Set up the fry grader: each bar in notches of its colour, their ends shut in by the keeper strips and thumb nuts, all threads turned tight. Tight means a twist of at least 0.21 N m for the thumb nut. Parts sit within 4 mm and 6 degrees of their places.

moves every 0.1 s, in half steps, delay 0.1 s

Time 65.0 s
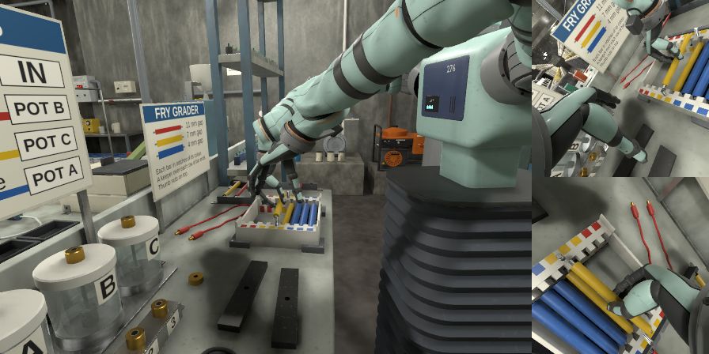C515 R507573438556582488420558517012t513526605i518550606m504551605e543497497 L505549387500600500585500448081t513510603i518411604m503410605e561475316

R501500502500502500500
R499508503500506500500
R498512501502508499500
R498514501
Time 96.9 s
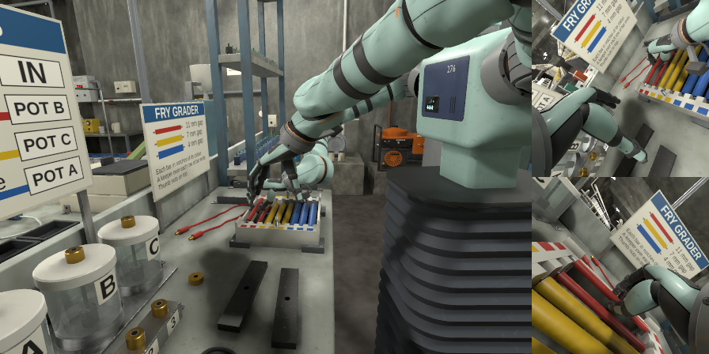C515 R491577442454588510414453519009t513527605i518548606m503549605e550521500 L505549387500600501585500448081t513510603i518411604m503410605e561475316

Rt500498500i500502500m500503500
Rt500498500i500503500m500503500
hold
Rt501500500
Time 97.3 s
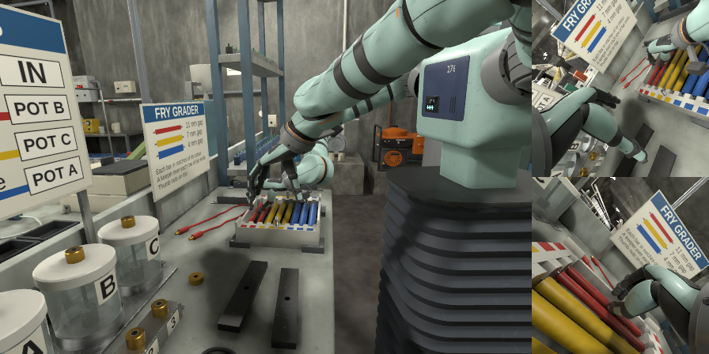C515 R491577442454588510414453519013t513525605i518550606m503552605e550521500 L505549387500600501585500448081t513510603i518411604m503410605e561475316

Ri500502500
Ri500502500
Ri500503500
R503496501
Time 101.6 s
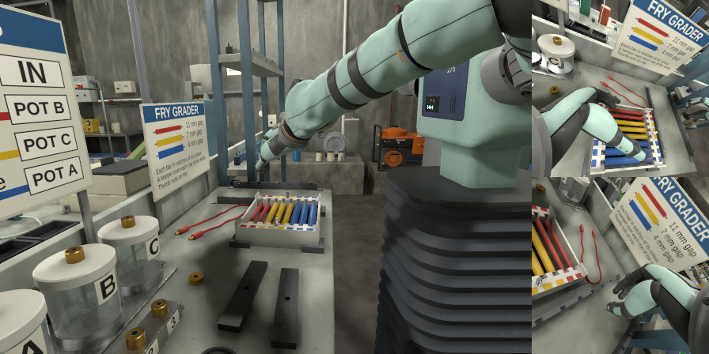C515 R506550490500600500401500485016t513525605i518553605m503554605e574485549 L507532412520533592585447501081t513510603i518411604m503410605e560481316

L436430501598422405500
L425438477601420402500
L416454452605420397500
L416478433608420395500
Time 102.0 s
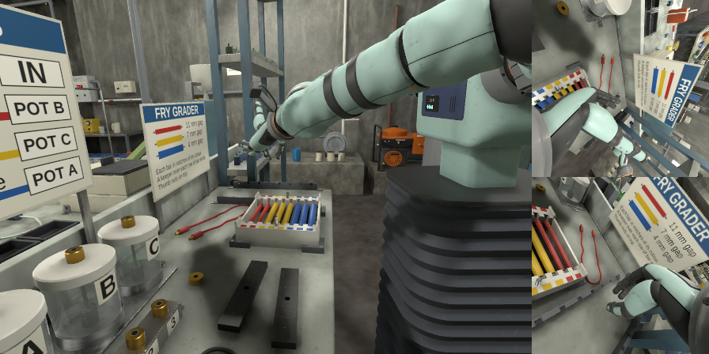C515 R506550490500600500401500485016t513525605i518553605m503554605e574485549 L490515410459466585531408478081t513510603i518411604m503410605e561486315

L421502418611420395500
L434526409611420400500
L452548407609420403500e503524498
L474566412607420407500e503518498
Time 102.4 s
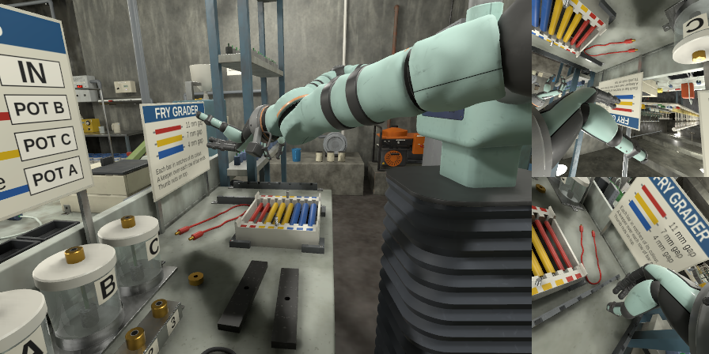C515 R506550490500600500401500485016t513525605i518553605m503554605e574485549 L471519389402482509502446416081t513510603i518411604m503410605e562493313

L492574422603420412500
L510580434596422419500
L526578448587426425500
L536572460577430431500
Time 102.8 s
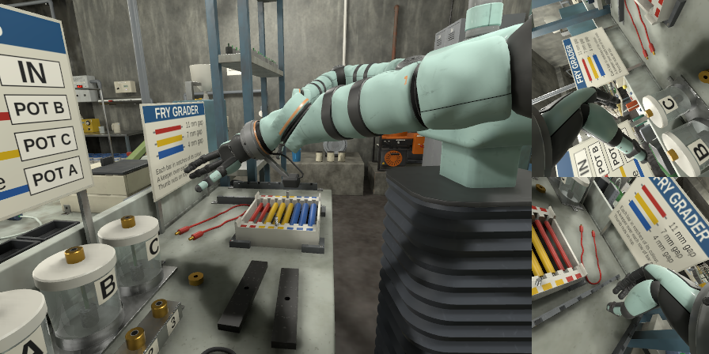C515 R506550490500600500401500485016t513525605i518553605m503554605e574485549 L470536372418547468537501407081t513510603i518411604m503410605e563498313

L542562473568434439500
L544552483560440445500
L544542491550448451500
L538532497538456459500e503514501
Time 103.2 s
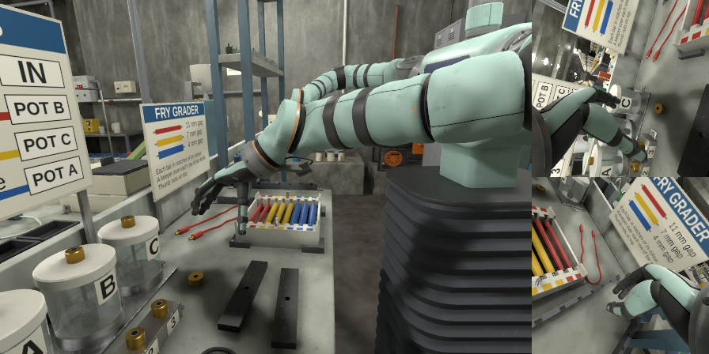C515 R506550490500600500401500485016t513525605i518553605m503554605e574485549 L481554366473594481585514449081t513510603i518411604m503410605e565501312

L532522498530464466500e503516501
L526514500523474476500
L517508501514484484500
L510502501506492491500
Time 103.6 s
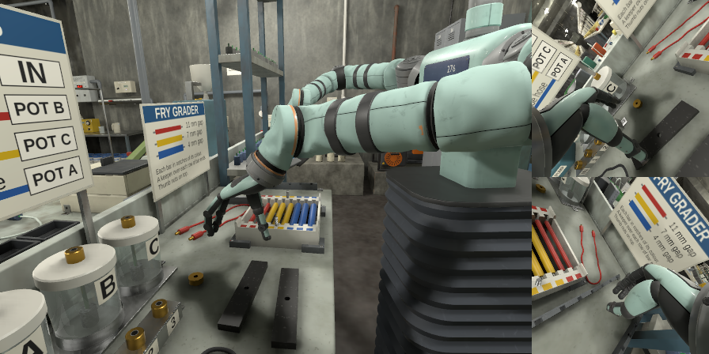C515 R506550490500600500401500485016t513525605i518553605m503554605e574485549 L488559366497600497596502472081t513510603i518411604m503410605e566504311

hold
hold
L501512502t500498501i500502501m500502500
L503528501499500503500t500493501i500507501m500508500
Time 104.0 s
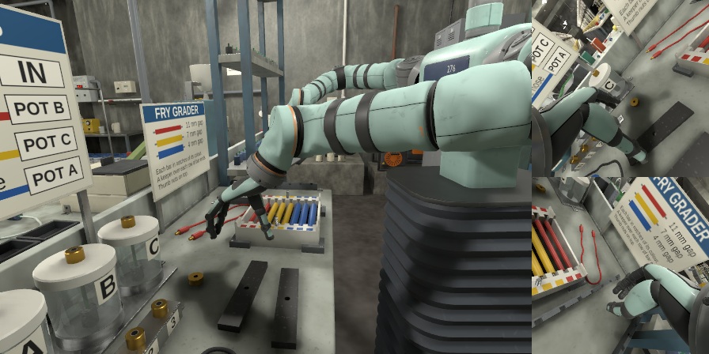C515 R506550490500600500401500485016t513525605i518553605m503554605e574485549 L489559366501600500597499475081t513510603i518411604m503410605e566504311

L503534501t500489501i500511501m500512500
L503536501t500487500i500512500m500512500
L503538501t500488500i500511500m500512500
L501538502i500506500m500507500
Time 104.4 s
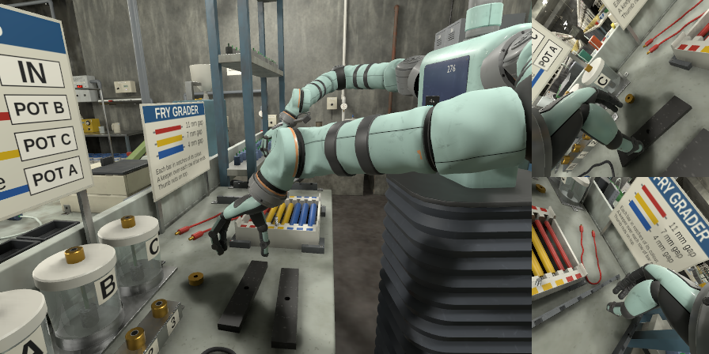C515 R506550489500600500401500485016t513525605i518553605m503554605e574485549 L489568366500600500597500475062t513498605i518424605m503423605e566508312

L503536501t500490500i500507500m500505500
L503530501t500497500i500501500
L502528499t500496500i500502500
L503522501t501484498i500510499m500507499
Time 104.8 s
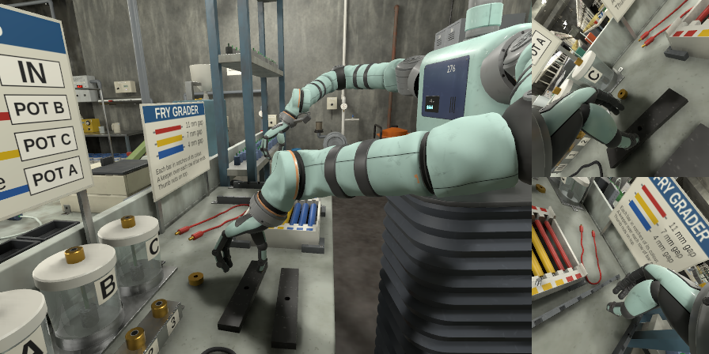C515 R506550490500600500401500485016t513525605i518553605m503554605e574485549 L489576366500600500597500475048t513490605i518430605m504429605e567513314

L503512501t499500500i500502500m500502500
Lt500503500m500501500
hold
Lt500504500
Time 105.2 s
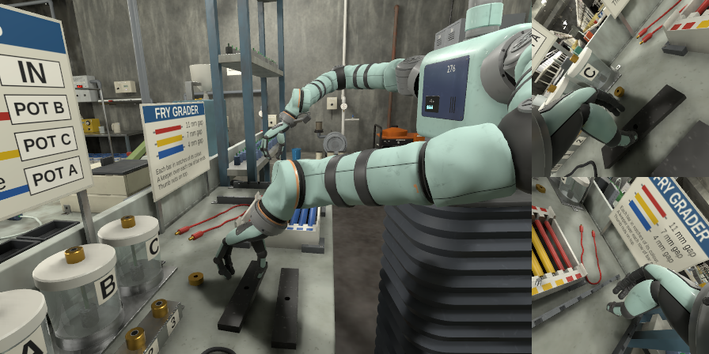C515 R506550490500600500401500485016t513525605i518553605m503554605e574485549 L489579366500600500597500475042t513487604i518433605m504432605e567515314

L502498499
L502514499500498500500
L502528499
L502532499
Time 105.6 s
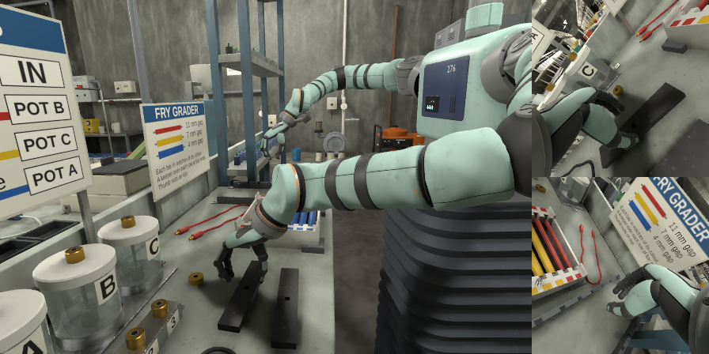C515 R506550490500600500401500485016t513525605i518553605m503554605e574485549 L489582366500600500597500476045t513489604i518432605m504432605e567516315

L503528501
L502514499
L503502501
hold
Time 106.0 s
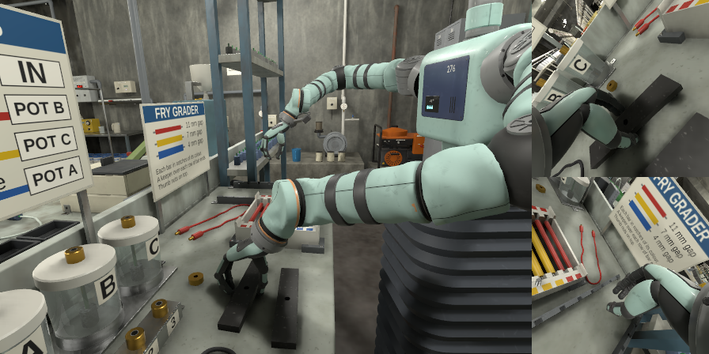C515 R506550489500600500401500485016t513525605i518553605m503554605e574485549 L489587366500600500597500476045t513489604i518432605m504432605e567520316

hold
Lt500497500i500503500m500503500
Lt500495500i500505500m500505500
Lt500495500
Lt500495500i500505500m500505500
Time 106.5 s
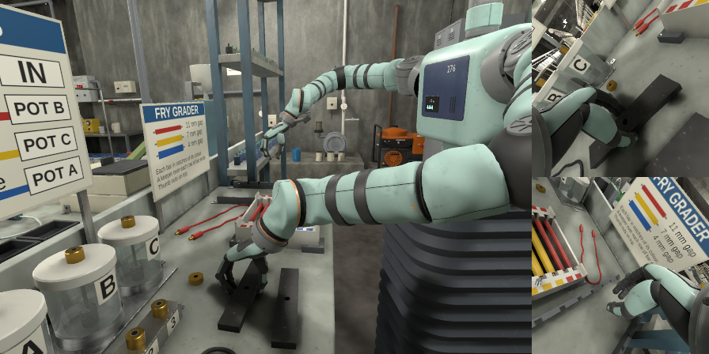C515 R506550490500600500401500485016t513525605i518553605m503554605e574485549 L489587366500600500597500476039t513486604i518435605m504435605e567520316

Lt500496500i500505500m500505500
Lt500496500i500506500m500505500
Lt500499500i500501500m499500500
Lt500494499i500503499m500500499
Lt501489498i500505498m500501499
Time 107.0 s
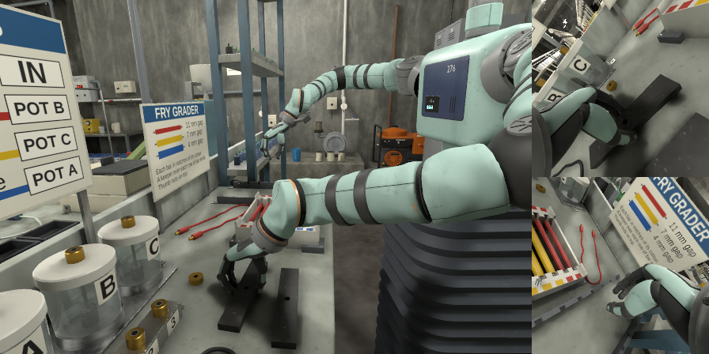C515 R506550490500600500401500485016t513525605i518553605m503554605e574485549 L489587366500600500597500476034t513485605i518439606m503438605e567520316

hold
L502492499i500507499m500504500
L503470501500502500500
L501444502500506500500m500504499
L501422502500508500500
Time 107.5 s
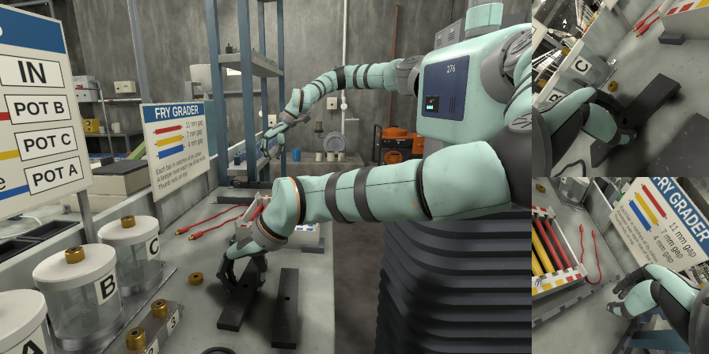C515 R506550489500600500401500485016t513525605i518553605m503554605e574485549 L489585366500600500597500475032t513483604i518439605m503438605e567518316

L504408507500512500500
L511414528500520500500
L517432556500530500500
L524458577500536500500
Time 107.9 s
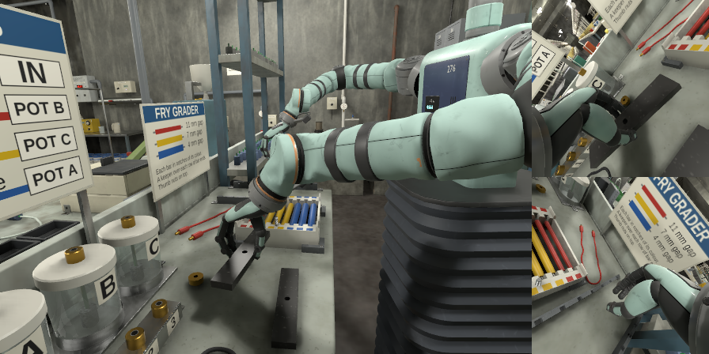C515 R506550489500600500401500485016t513525605i518553605m503554605e574485549 L490567369499600500594500466032t513483604i518439605m503439605e566508312

L528482591502538499500
L529494596502540499500
L530496598500540500500
L530496598500540500500
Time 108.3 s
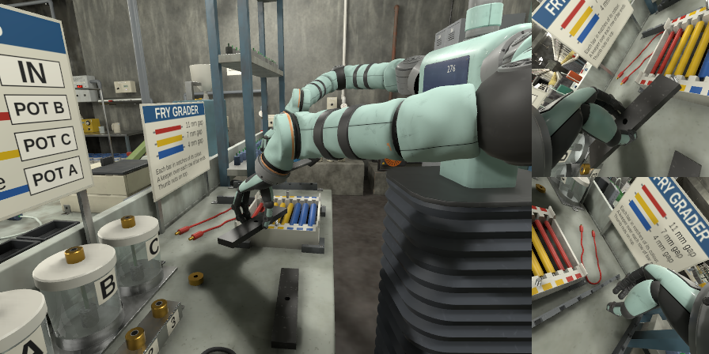C515 R506550490500600500401500485016t513525605i518553605m503554605e574485549 L494562385500600500582500443032t513483604i518439605m503439605e560508318

L530496598500540500500
L531498596500540500500
L530496598502540499500
L530496598502540499500
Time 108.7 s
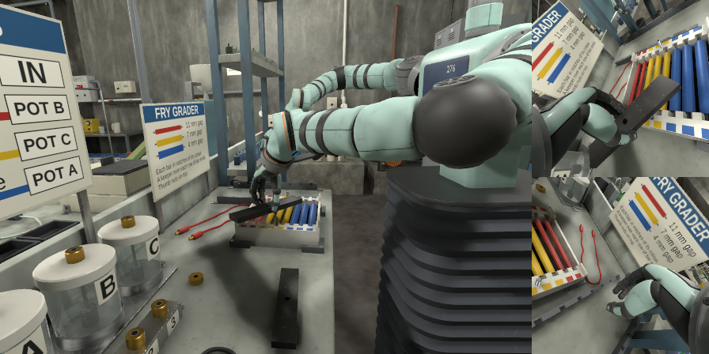C515 R506550490500600500401500485016t513525605i518553605m503554605e574485549 L500562407500600499561500421032t513483604i518439605m503439605e552511329

L531496596500540500500
L529496596500540500500
L529496596501540502500
L530496595501540502500
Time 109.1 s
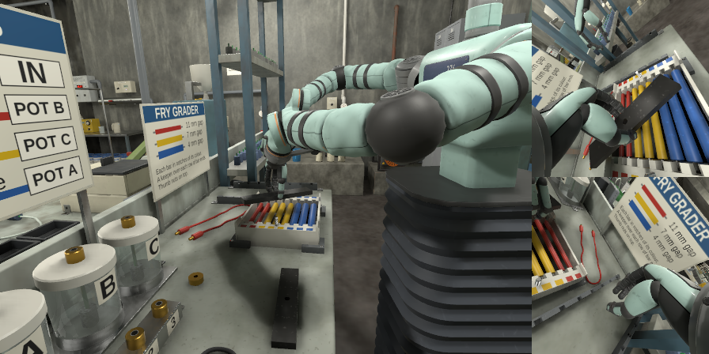C515 R506550490500600500401500485016t513525605i518553605m503554605e574485549 L507562432500600499530499405032t513483604i518439605m503439605e545513345

L530496595502538499500
L529496593502538499500
L528498587501538502500
L520510561501532502500
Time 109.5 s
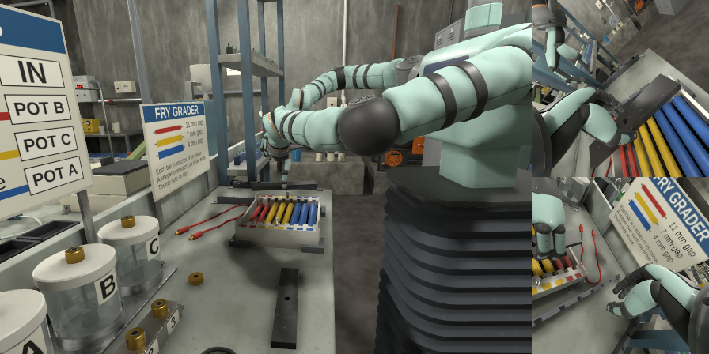C515 R506550490500600500401500485016t513525605i518553605m503554605e574485549 L512562451500600500504500400032t513483604i518439605m503439605e541515365

L513522532500524500500
L507514510500514500500
L503502498
hold
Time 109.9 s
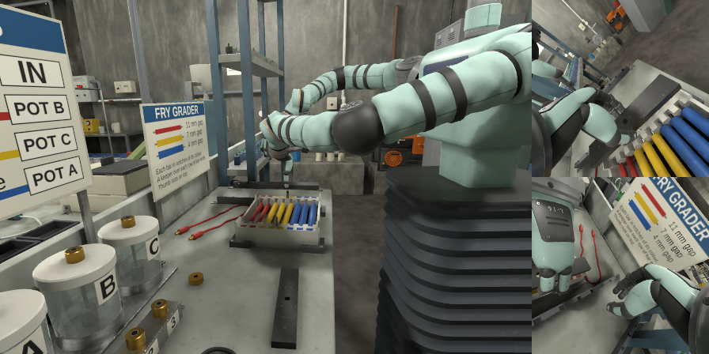C515 R506550490500600500401500485016t513525605i518553605m503554605e574485549 L515566464500600499480499402032t513483604i518439605m503439605e542517377

L503496498501500502500t499490498
hold
L502498499
L500504496502500499500
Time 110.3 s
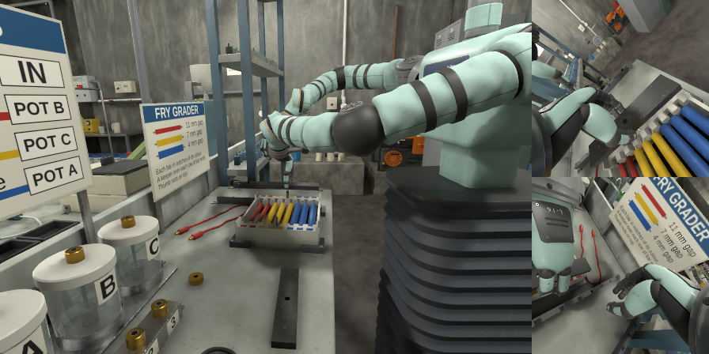C515 R506550490500600500401500485016t513525605i518553605m503554605e574485549 L515566463500600500480500402032t512483604i518439605m503439605e543517377

L500510496503502498500
L501514494
L502516496
L503516498t502491498
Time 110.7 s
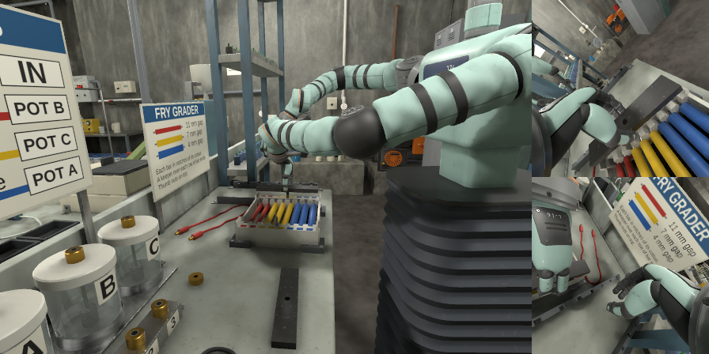C515 R506550490500600500401500485016t513525605i518553605m503554605e574485549 L515569463501600501479501402032t512483604i518439605m503439605e543519377

L503516498
L502516499
L502514499
hold
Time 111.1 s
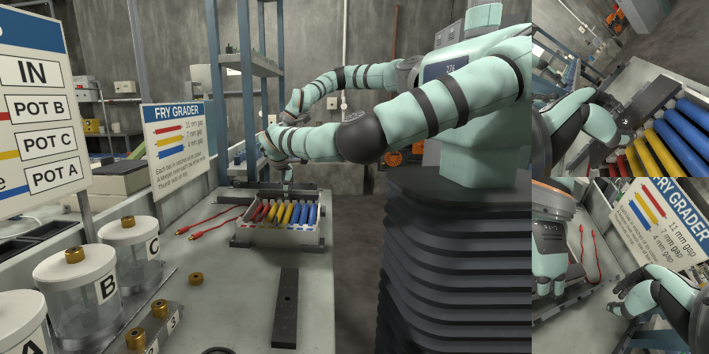C515 R506550490500600500401500485016t513525605i518553605m503554605e574485549 L515573463501600501479501402032t513483604i518439605m503439605e544521378

L502500496
hold
hold
Lt500493499i499505499m500502500
Lt500498500i500502500m500501500
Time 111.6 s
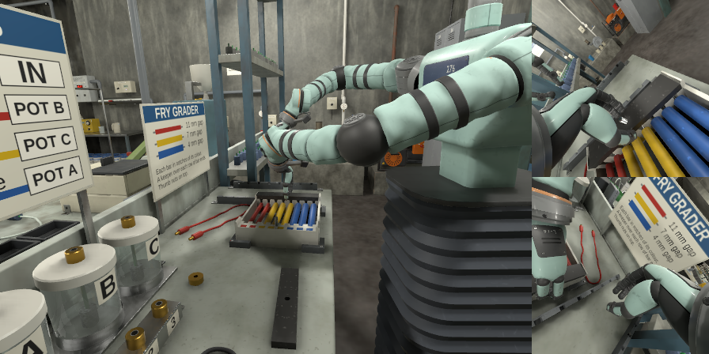C515 R506550490500600500401500485016t513525605i518553605m503554605e574485549 L515575463501600501479501402033t513484604i518439605m503439605e545522378

L502496499t500501500i500499500m500499500
Lt500501500m500499500
Lt500502500i500498500m500498500
Lt500502500i500497500m500497500
Lt500504500i500496500m500496500
Lt500503500i500496500
Lt500501500i500497500m500498500
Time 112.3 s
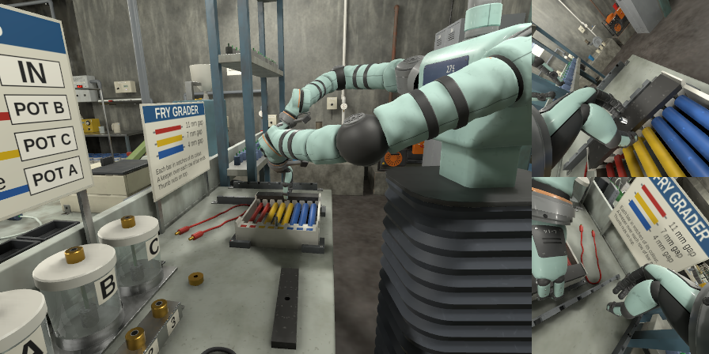C515 R506550490500600500401500485016t513525605i518553605m503554605e574485549 L515575463501600501479501402039t513487604i518436606m503435605e545522379

hold
hold
L503496498
L503490498
L502468496500494500500
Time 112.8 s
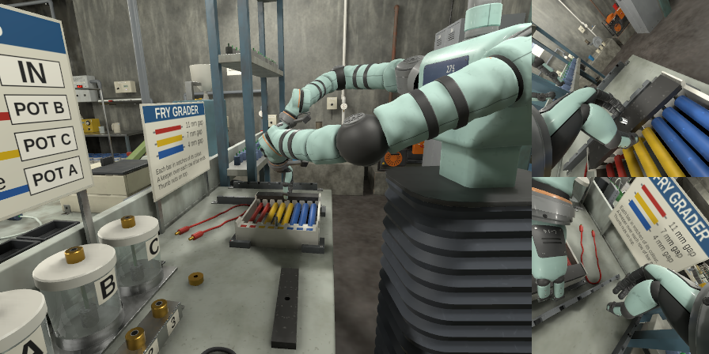C515 R506550490500600500401500485016t513525605i518553605m503554605e574485549 L515574463501600501479501402042t513488604i518433606m503433605e545522378

L501448490500486500500
L496454457500478500500
L491470423500472500500e490482411
L488484403500472500500e500486400
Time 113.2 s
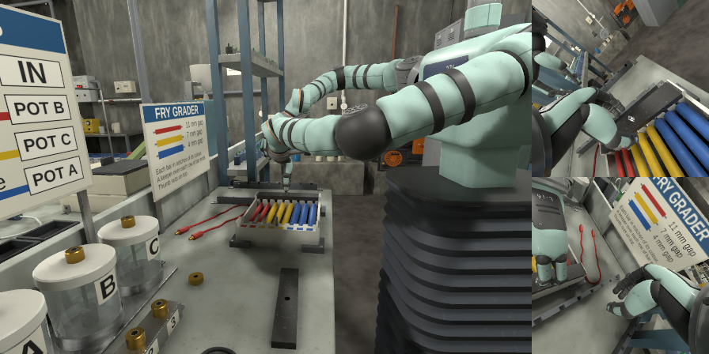C515 R506550490500600500401500485016t513525605i518553605m503554605e574485549 L514566457500600501492501400042t513488604i518433606m503433605e543518371

L487494394500472500500
L485498395500474500500
L486498397499476498500
L487498399499476498500
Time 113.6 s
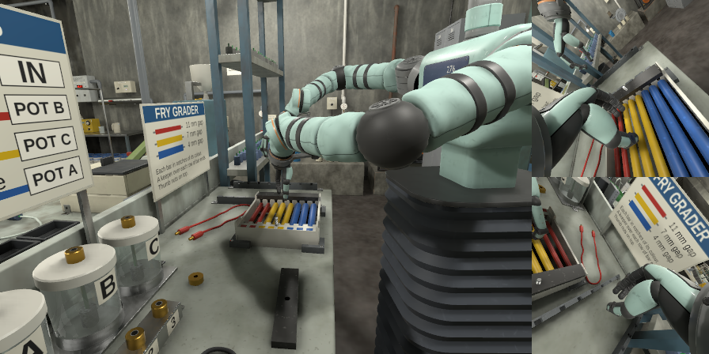C515 R506550490500600500401500485016t513525605i518553605m503554605e574485549 L511565434500600501513501401042t513488604i518433606m503433605e545516348

L487498399500474500500
L486498397500474500500
L486498397499476498500
L486496397499476498500
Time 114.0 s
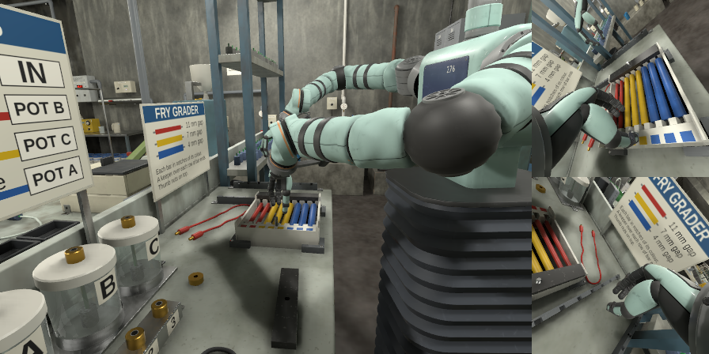C515 R506550490500600500401500485016t513525605i518553605m503554605e574485549 L508565412500600501532501405042t513488604i518433606m503433605e553514330

L486498397500474500500
L487498399500474500500
L487498399499476498500
L486496397498476501500
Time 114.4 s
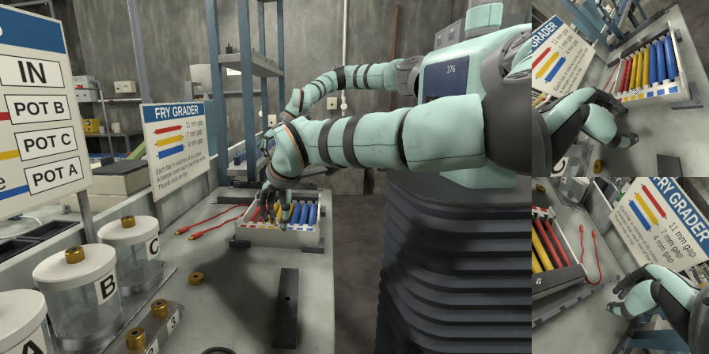C515 R506550490500600500401500485016t513525605i518553605m503554605e574485549 L505565392500600501548501412042t513488604i518433606m503433605e563510316

L484498398498474501500
L485498400499474498500
L487498399500474500500
L487498399500474500500
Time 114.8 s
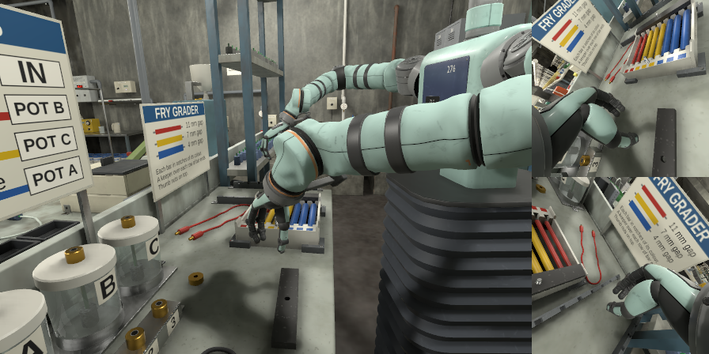C515 R506550489500600500401500485016t513525605i518553605m503554605e574485549 L501565366500600501566501425042t513488604i518433606m503433605e572505307

L487498399498476501500
L485496400498476501500
L485496400499474498500
L485498400499474498500
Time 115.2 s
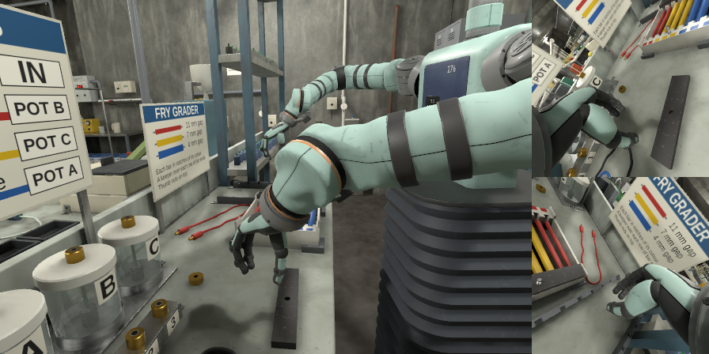C515 R506550489500600500401500485016t513525605i518553605m503554605e574485549 L498565343500600501579501439042t513488604i518433606m503433605e580502302

L487498399498474501500
L487496399498474501500
L487496399498474501500e503494498
L486500402498474501500
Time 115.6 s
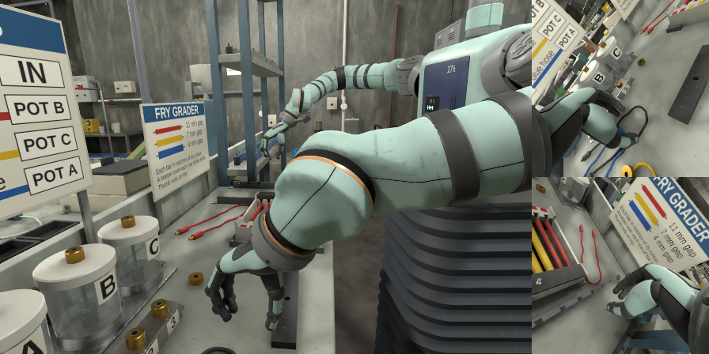C515 R506550489500600500401500485016t513525605i518553605m503554605e574485549 L494565320500600501590500456042t513488604i518433606m503433605e584500300

L486506404498476501500
L489528424498476501500
L494550447497478499500
L499556472497486499500
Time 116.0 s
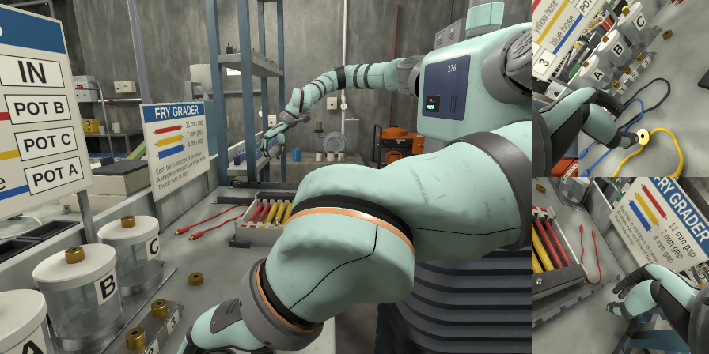C515 R506550489500600500401500485016t513525605i518553605m503554605e574485549 L492570301500600501597500474042t513488604i518433606m503433605e583503301

L501548494498492501500
L502526503
L502506503498498501500
hold
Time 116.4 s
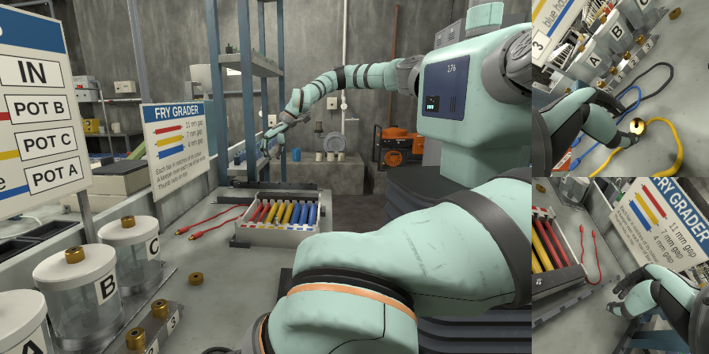C515 R506550489500600500401500485016t513525605i518553605m503554605e574485549 L491579298500600500598500480042t513488604i518433606m503433605e581509303

hold
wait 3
L502496503
hold
hold
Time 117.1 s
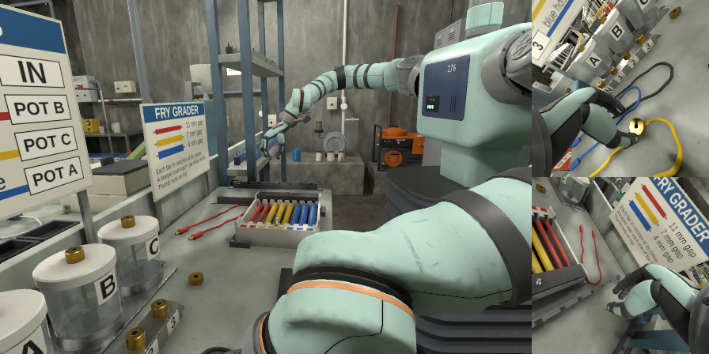C515 R506550489500600500401500485016t513525605i518553605m503554605e574485549 L491579299500600500598500480042t513488604i518433606m503433605e581509303

hold
L502514503i500501500
L503530505502500499500
L502532503
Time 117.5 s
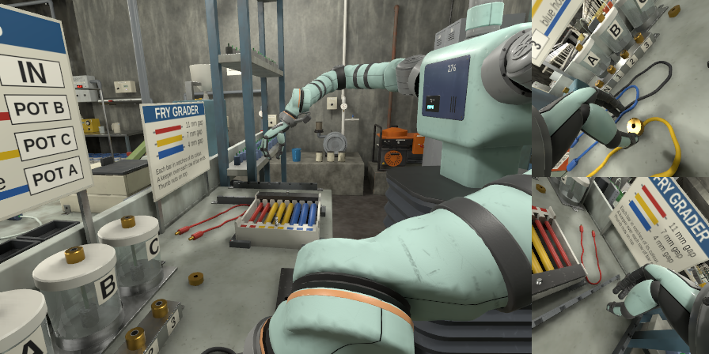C515 R506550489500600500401500485016t513525605i518553605m503554605e574485549 L491581299500600500598500480042t513488604i518433606m503433605e581510303

L502526503
L504514502
hold
hold
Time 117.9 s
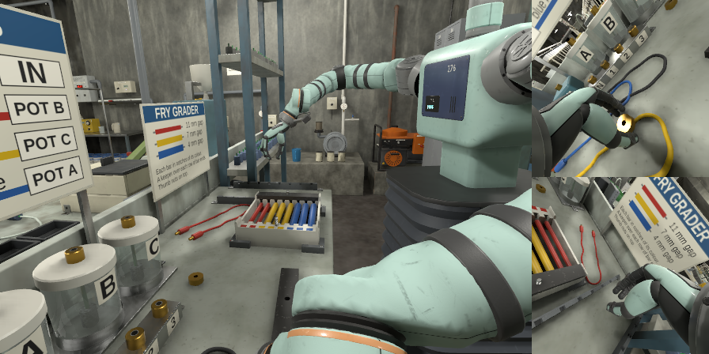C515 R506550489500600500401500485016t513525605i518553605m503554605e574485549 L492587299500600501598500480042t513488604i518434606m503433605e580514305

hold
L501496502
Lt500497500i500503500m500503500
Lt500495500i500505500m500505500
Li500506500
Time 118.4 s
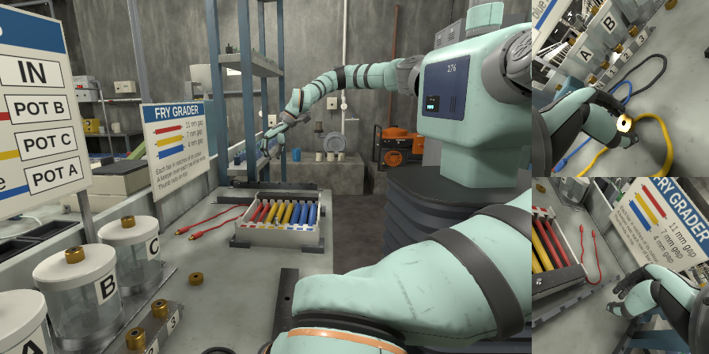C515 R506550489500600500401500485016t513525605i518553605m503554605e574485549 L491587299500600501598500480040t513487604i518435606m503435605e580514305

Lt500496500i500506500m500505500
Lt500496500i500506500m500505500
Lt500496500i500506500m500505500
Lt500496500i500506500m500505500
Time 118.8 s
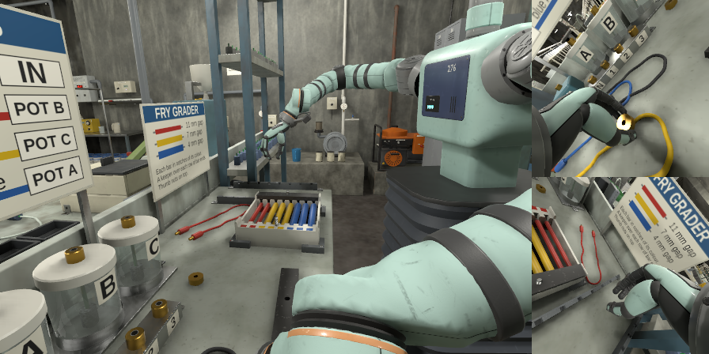C515 R506550489500600500401500485016t513525605i518553605m503554605e574485549 L491587299500600501598500480028t513482604i518442606m503441605e580514305

Lt500499500m500505500
Lt500501500i500501499m500505500
Lm500503500
Lt500494499i500505499m500500499
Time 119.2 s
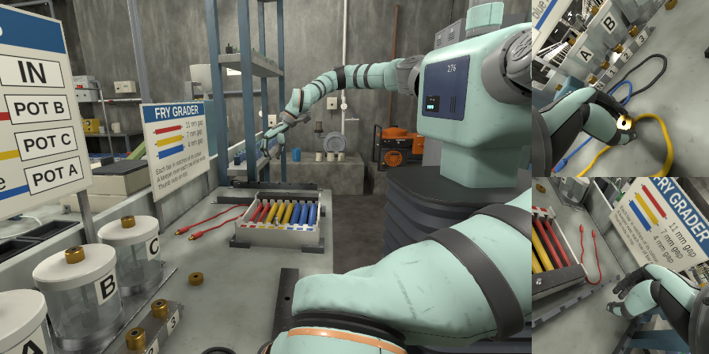C515 R506550489500600500401500485016t513525605i518553605m503554605e574485549 L491586299500600501598500480025t513483605i518445606m503446606e580514305

Lt501489498i499508499m500501499
L503492501i499507499
L503468501498502501500
L501440502498504501500i500507498
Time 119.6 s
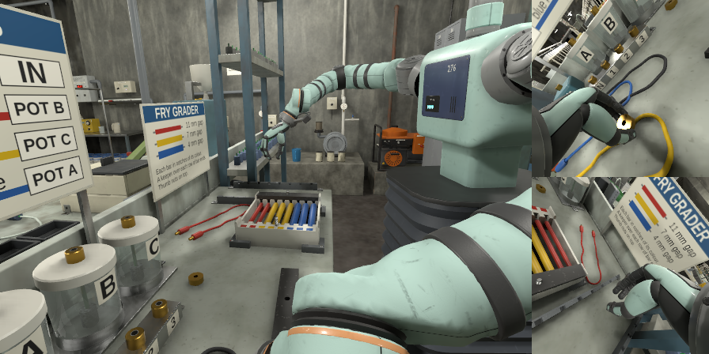C515 R506550489500600500401500485016t513525605i518553605m503554605e574485549 L491586299500600501598500480023t513481604i518446606m503445605e580514305

L502416503500508500500
L505406511500510500500t501490498i500508497e510444482
L508416538500514500500t501489498m501502499
L512434566502518499500t501488498i499509497
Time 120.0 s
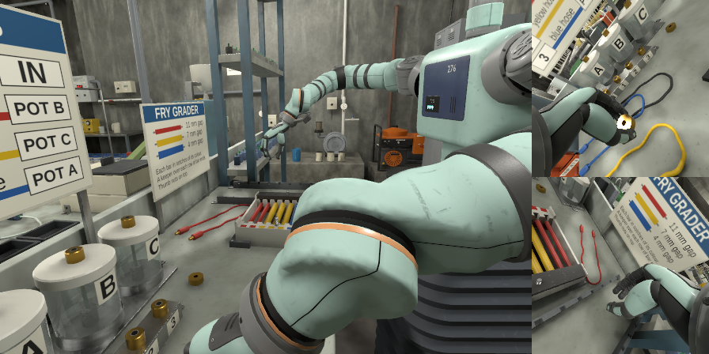C515 R506550489500600500401500485016t513525605i518553605m503554605e574485549 L492568301500600499596500473023t513481604i518446606m503445605e583504301

L516460587502520499500
L517484601500520500500
L519494607500520500500
L519498607502522499500
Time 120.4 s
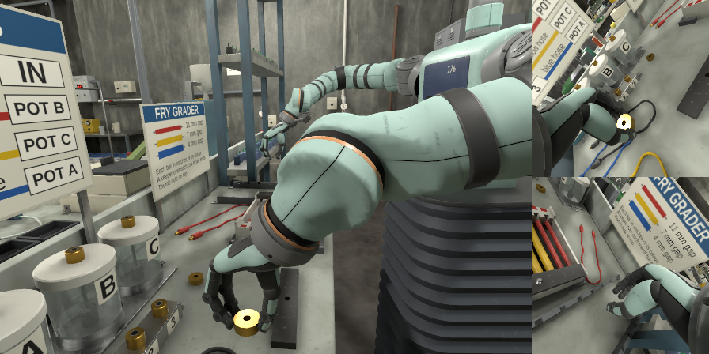C515 R506550489500600500401500485016t513525605i518553605m503554605e574485549 L495562321500600499591500460023t513481605i518446605m504445605e585497299

L517498608502522499500
L519496607500520500500
L520496604500520500500
L518496605502520499500e469510518
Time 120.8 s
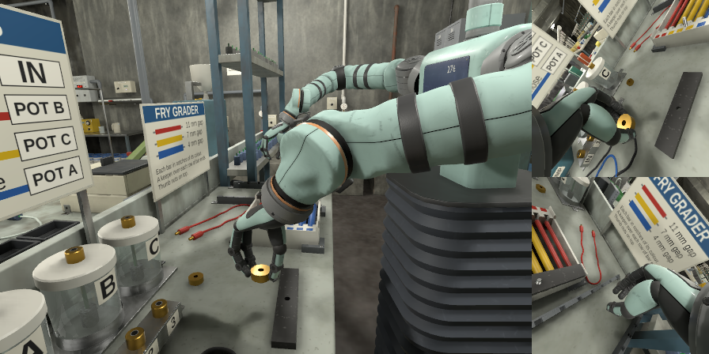C515 R506550489500600500401500485016t513525605i518553605m503554605e574485549 L498562344500600499584499446023t513481605i518446605m504445605e582498301

L518496605503520501500
L518496605500520500500
L520498604500520500500
L520496604500520500500
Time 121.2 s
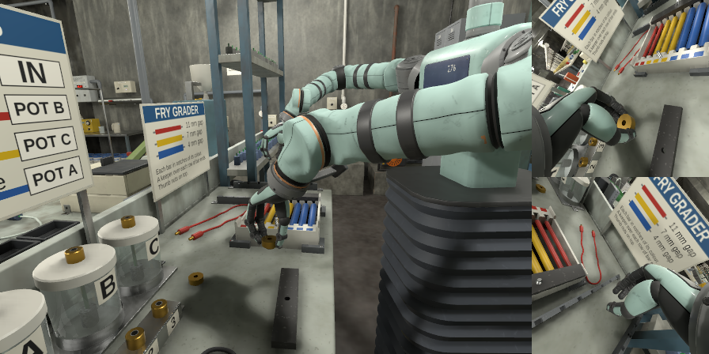C515 R506550489500600500401500485016t513525605i518553605m503554605e574485549 L501562368500600499574499433023t513481605i518446605m504445605e574501305

L518496605500520500500
L520496604502520499500
L520496604503520501500
L518496602501520502500
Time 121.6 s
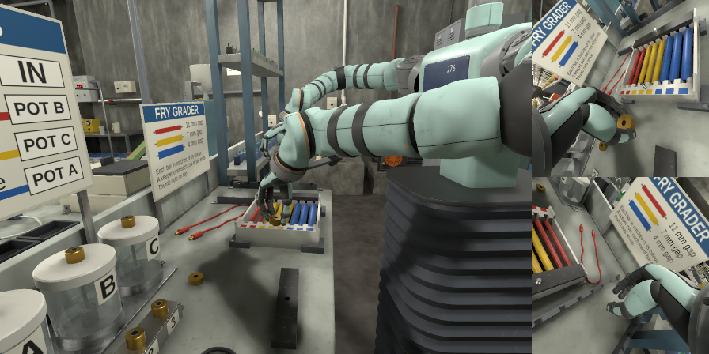C515 R506550490500600500401500485016t513525605i518553605m503554605e574485549 L505561391500600499563499423023t513481605i518446605m504445605e564506314

L518496602500520500500
L518496602500520500500
L520498604500520500500
L518496605501520502500
